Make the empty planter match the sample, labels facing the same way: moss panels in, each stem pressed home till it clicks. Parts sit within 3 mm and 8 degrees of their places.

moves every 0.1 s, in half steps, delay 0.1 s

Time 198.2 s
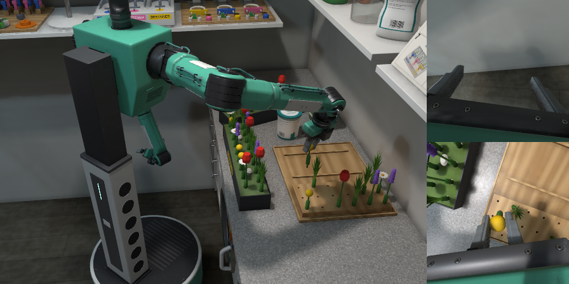C535 R579704539485597522582500557024e506624492 L400841717447544572575565516110e400731702

R463492598502506501500
R488492605502510501500
R509490605500512500500
R522488604500512500500
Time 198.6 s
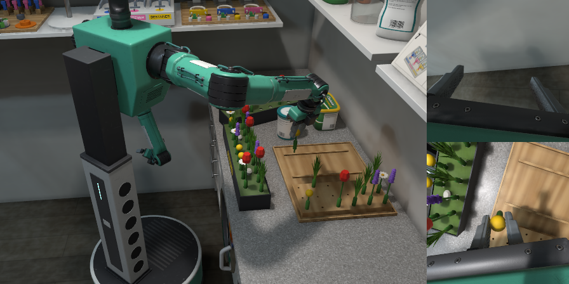C535 R573703561486597522585500552024e509624493 L400841717447544572575565516110e400731702

R530486605502512501500
R533486601502514501500
R536486600501514498500
R535486602501512498500
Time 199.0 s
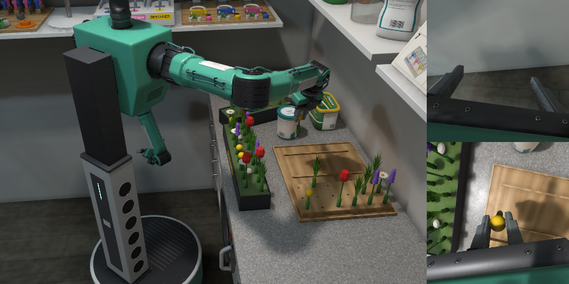C535 R581700584488596524590500543024e524629501 L400841717447544572575565516110e400731702

R535488602500512500500
R534488599500512500500
R534486599501514498500
R533486601501514498500
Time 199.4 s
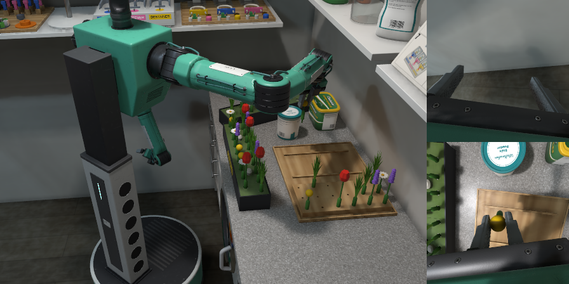C535 R588698603490596524593501536024e541638514 L400841717447544572575565515110e400731702

R531488603501512498500
R529492602501512498500
R524494603501514498500
R522496604501514498500e545534594
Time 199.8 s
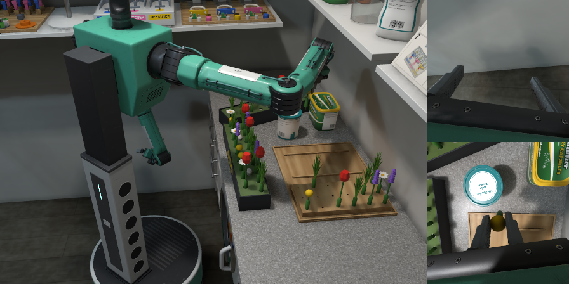C535 R597696629493596526597500525024e554650531 L400841717447544572575565516110e400731702

R520500604501512498500
R515500604501512498500
R511506605500514500500
R509508605501514498500
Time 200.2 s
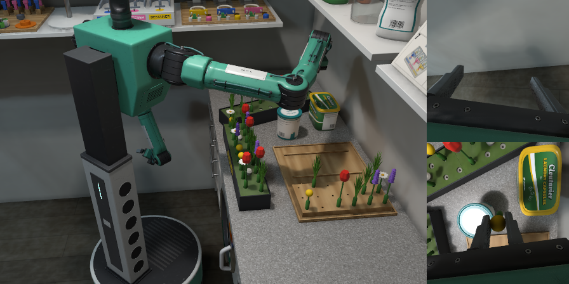C535 R601696649495596526599500517024e563657553 L400841717447544572575565515110e400731702

R505510606501512498500
R500514606501512498500
R498516606501514498500e505510604
R497518603501514498500e501504604
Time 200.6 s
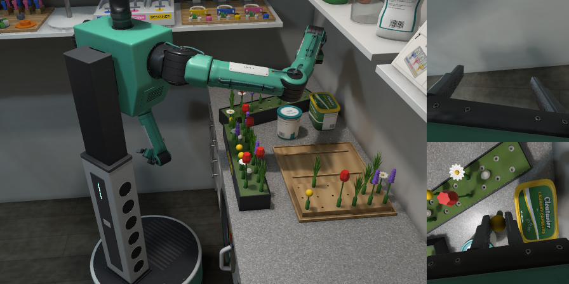C535 R603699676498597526600501505024e567662575 L400841717447544572575565515110e400731702

R496518605502512499500
R497520603502512499500
R498526601501514498500
R497536582501512498500
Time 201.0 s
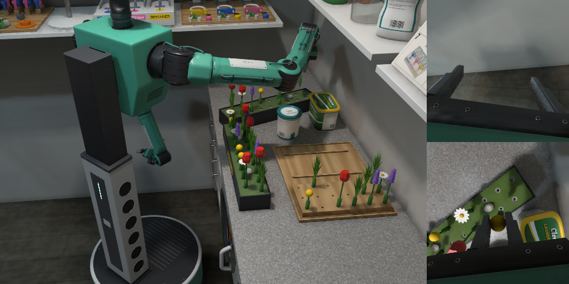C535 R603704700501596527600501495024e565663598 L400841717447544572575565516110e400731702

R496550555501506498500
R499550527
R498534506
R496518499
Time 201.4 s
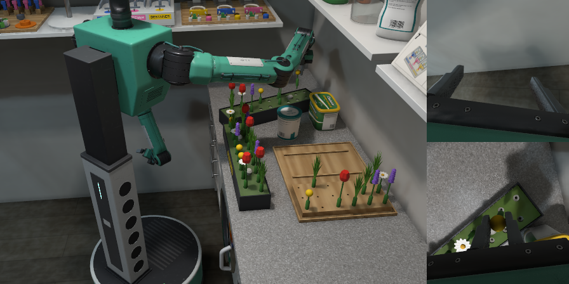C535 R603713711502596526600500491024e561666612 L400841717447545572575565515110e400731702

hold
hold
hold
R500508500499500504500
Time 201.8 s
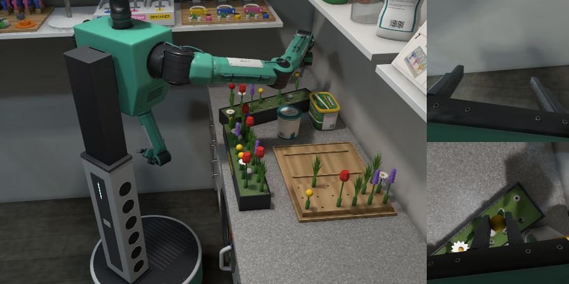C535 R603715711502596527600500491024e561668612 L400841717447544572575565516110e400731702

R502520499497502510500
R500522500496502507500
R498516499497500503500
R499512498
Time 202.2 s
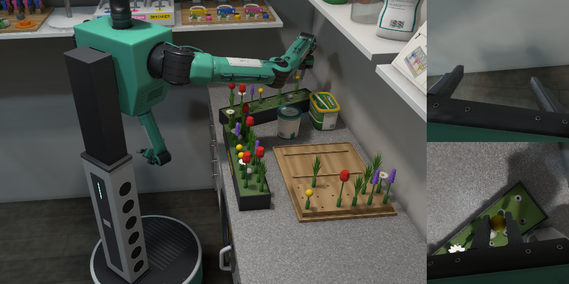C535 R604720711498597525599505490024e559668616 L400841717447544572575565515110e400731702

R496512499
R496512499
R496510499
R496506499
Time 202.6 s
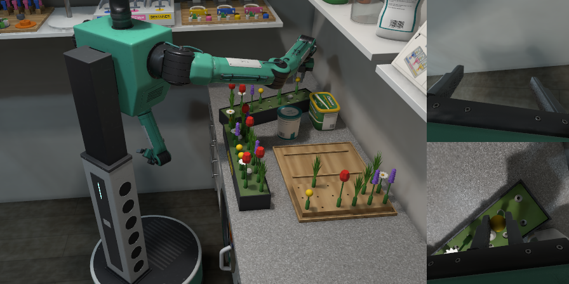C535 R604723711497597524599505490024e559670617 L400841717447544572575565516110e400731702

hold
hold
hold
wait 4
R496506499
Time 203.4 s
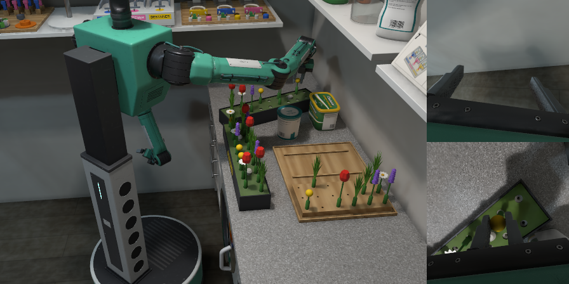C535 R604724711497597524599505490024e559670616 L400841717447544572575565516110e400731702

R496516499
R496522499e495504511
R496522499
R497522497
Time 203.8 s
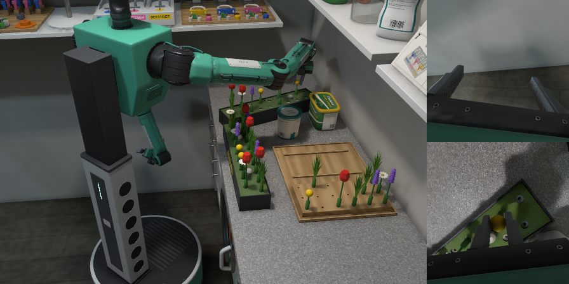C535 R604726711497597525599505491024e558671617 L400840717447544572575565516110e400731702

hold
hold
R498512499
R498504499
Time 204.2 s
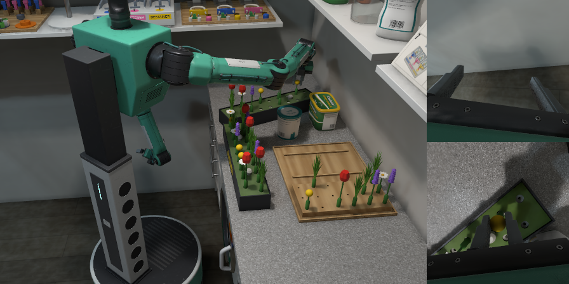C535 R604726711498597525599505491024e558671616 L400841717447544572575564516110e400731702

R498496499
R498490499
hold
hold
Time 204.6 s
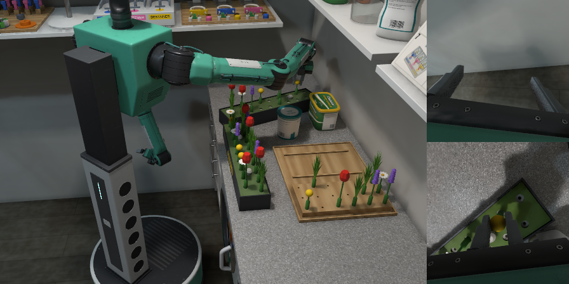C535 R604726711497597524599505491024e559671616 L400841717447544572575565515110e400731702

R498490501502500501510
hold
hold
hold
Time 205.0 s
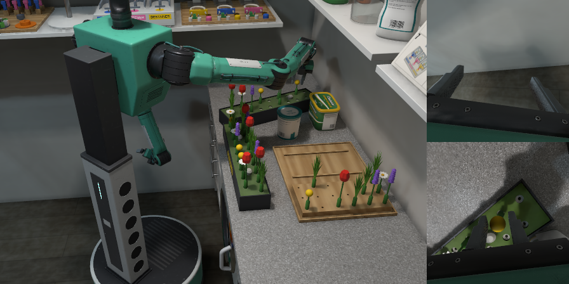C535 R604725711497597525599506491034e559671616 L400841717447544572575565516110e400731702

R498490499
R498476499
R496456493
R495436482499500498500
R493440454498502499500
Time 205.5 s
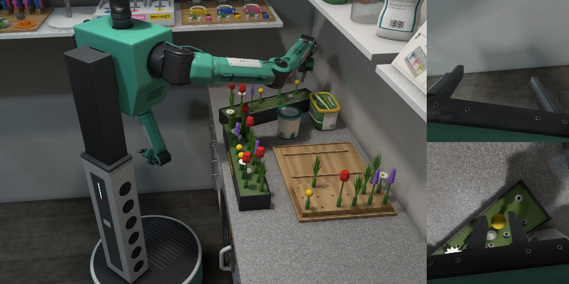C535 R604720711497597525599506491034e559669615 L400841717447544572575565515110e400731702

R486466419498504499500e527492416
R485490394496506501500e524498395
R485494385496506501500
R485494387496506501500
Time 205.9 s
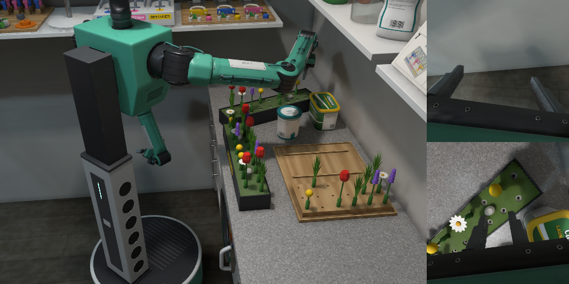C535 R602712695499597523599504488034e565666597 L400841717447544572575565516110e400731702

R484496389496504501500
R482496391496504501500
R483496387496506501500
R484496389495506503500
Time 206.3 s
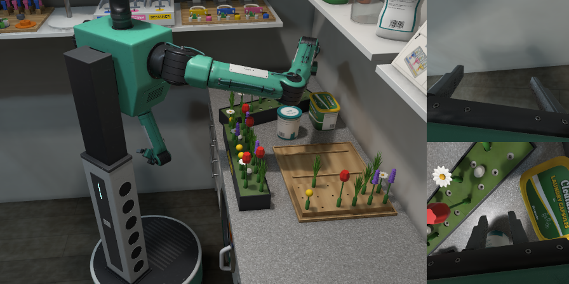C535 R599712670500598520599503484034e566665572 L400841717447544572575565516110e400731702

R484496389495504503500e484472406
R482496389496506501500
R483496387494506500500
R484494389494504500500
